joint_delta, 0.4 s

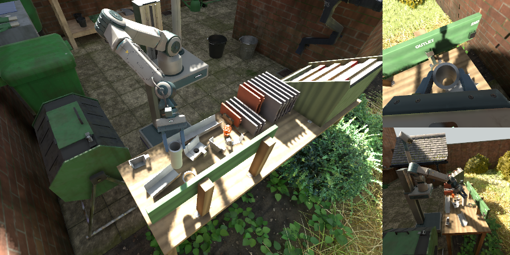R joints -99 -56 -111 109 -106 35 -111, 601 -331 301, 62 -28 -73, -40 -92 0, 55. Torso joints 576. Base. Camera 1015 -572 965, -52 40 -75, 60 80 1

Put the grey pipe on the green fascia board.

R397478487388558542462494 B500500500
